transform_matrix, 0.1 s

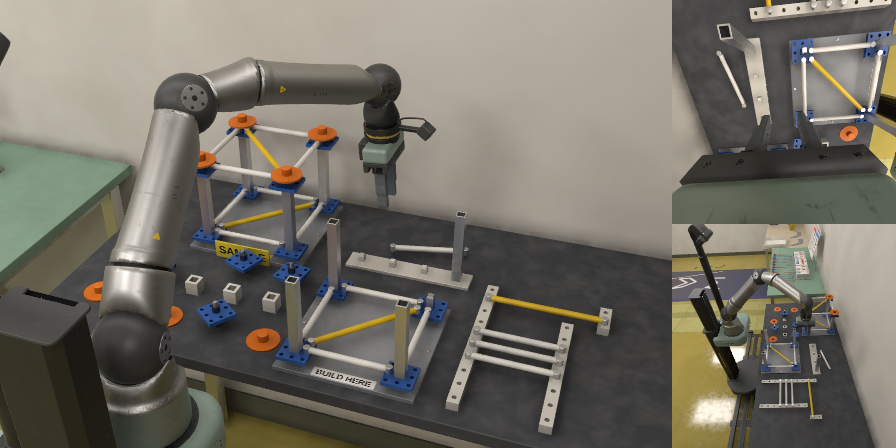R 580 -226 232, -1 -8 -100, -100 0 1, 38. Base. Camera -714 -633 1032, 78 31 -54, 36 -93 -2
matrix: 0.004 -1.000 -0.008 0.580 -0.997 -0.004 -0.077 -0.226 0.077 0.009 -0.997 0.232; gripper: 0.038
base: 0.000 0.000 0.000

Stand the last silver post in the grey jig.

matrix: 0.009 -1.000 -0.001 0.610 -0.993 -0.009 -0.121 -0.270 0.121 0.002 -0.993 0.233
